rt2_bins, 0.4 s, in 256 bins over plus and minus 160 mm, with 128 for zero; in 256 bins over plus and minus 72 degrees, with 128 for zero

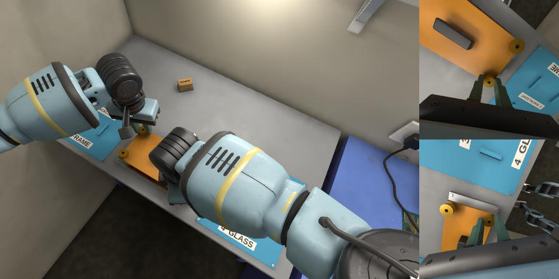R 437 -5 56, -1 0 -100, -91 -41 1, 23. L 543 171 55, 1 -1 -100, -23 97 -1, 23. Base. Camera 309 -101 624, 44 14 -89, 39 -92 4

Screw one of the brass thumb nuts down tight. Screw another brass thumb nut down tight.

0 128 128 128 128 127 37 231 128 127 127 129 128 37 231 128 128 128
